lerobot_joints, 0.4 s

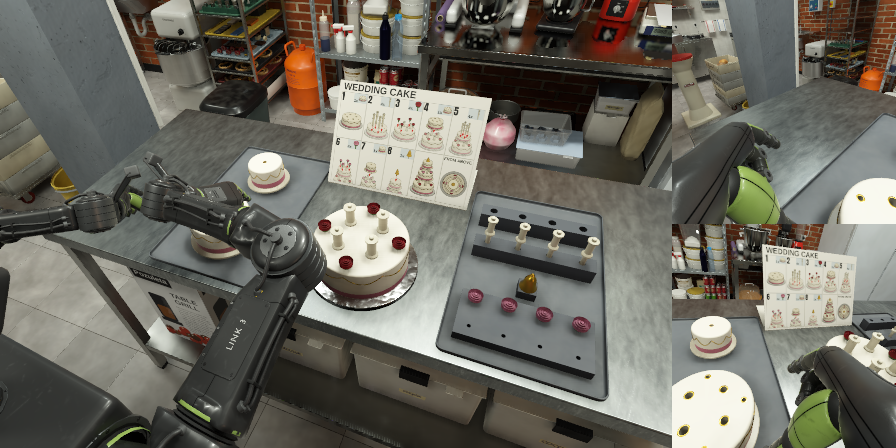R joints 104 3 -96 90 56 -84 130, 548 98 193, 28 35 -89, 85 -53 6, 72, tips 15 -13 123, 15 105 124, 6 43 74, -10 40 66, -22 39 59. L joints 79 61 -78 125 32 -101 134, 518 312 160, 56 -9 -82, -35 -93 -14, 72, tips 15 12 123, 16 -106 123, 6 -44 74, -10 -40 67, -21 -39 60. Torso joints 443. Base. Camera 40 -471 826, 62 35 -70, 43 -90 -7
{"right_j1.pos": 104.2, "right_j2.pos": 3.4, "right_j3.pos": -96.4, "right_j4.pos": 89.7, "right_j5.pos": 56.4, "right_j6.pos": -84.5, "right_j7.pos": 129.8, "right_grip.pos": 75, "right_thumb_x.pos": 15.3, "right_thumb_y.pos": -12.6, "right_thumb_z.pos": 122.9, "right_index_x.pos": 15.1, "right_index_y.pos": 105.4, "right_index_z.pos": 123.8, "right_middle_x.pos": 6.0, "right_middle_y.pos": 43.2, "right_middle_z.pos": 74.5, "right_ring_x.pos": -9.8, "right_ring_y.pos": 40.4, "right_ring_z.pos": 66.3, "right_little_x.pos": -21.5, "right_little_y.pos": 39.4, "right_little_z.pos": 59.3, "left_j1.pos": 79.5, "left_j2.pos": 60.9, "left_j3.pos": -78.2, "left_j4.pos": 124.9, "left_j5.pos": 31.7, "left_j6.pos": -101.0, "left_j7.pos": 133.9, "left_grip.pos": 75, "left_thumb_x.pos": 15.0, "left_thumb_y.pos": 12.1, "left_thumb_z.pos": 122.9, "left_index_x.pos": 15.5, "left_index_y.pos": -105.5, "left_index_z.pos": 123.4, "left_middle_x.pos": 6.2, "left_middle_y.pos": -43.5, "left_middle_z.pos": 74.2, "left_ring_x.pos": -10.3, "left_ring_y.pos": -39.8, "left_ring_z.pos": 66.6, "left_little_x.pos": -21.4, "left_little_y.pos": -38.8, "left_little_z.pos": 60.1, "t1.pos": 443.3, "forward.pos": 0.0, "left.pos": 0.0, "turn_left.pos": 0.0}

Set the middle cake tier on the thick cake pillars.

{"right_j1.pos": 101.3, "right_j2.pos": 3.5, "right_j3.pos": -98.2, "right_j4.pos": 91.0, "right_j5.pos": 53.3, "right_j6.pos": -84.1, "right_j7.pos": 132.4, "right_grip.pos": 63, "right_thumb_x.pos": 15.3, "right_thumb_y.pos": -5.6, "right_thumb_z.pos": 124.9, "right_index_x.pos": 15.1, "right_index_y.pos": 96.9, "right_index_z.pos": 125.8, "right_middle_x.pos": 5.8, "right_middle_y.pos": 43.0, "right_middle_z.pos": 74.5, "right_ring_x.pos": -9.8, "right_ring_y.pos": 39.7, "right_ring_z.pos": 65.6, "right_little_x.pos": -21.7, "right_little_y.pos": 39.4, "right_little_z.pos": 58.7, "left_j1.pos": 76.7, "left_j2.pos": 61.5, "left_j3.pos": -79.3, "left_j4.pos": 124.8, "left_j5.pos": 28.9, "left_j6.pos": -99.0, "left_j7.pos": 135.4, "left_grip.pos": 53, "left_thumb_x.pos": 15.0, "left_thumb_y.pos": -0.4, "left_thumb_z.pos": 125.9, "left_index_x.pos": 15.0, "left_index_y.pos": -92.5, "left_index_z.pos": 126.4, "left_middle_x.pos": 6.3, "left_middle_y.pos": -43.5, "left_middle_z.pos": 73.6, "left_ring_x.pos": -10.3, "left_ring_y.pos": -39.9, "left_ring_z.pos": 65.6, "left_little_x.pos": -21.4, "left_little_y.pos": -38.8, "left_little_z.pos": 59.1, "t1.pos": 443.3, "forward.pos": 0.1, "left.pos": 0.0, "turn_left.pos": 0.0}
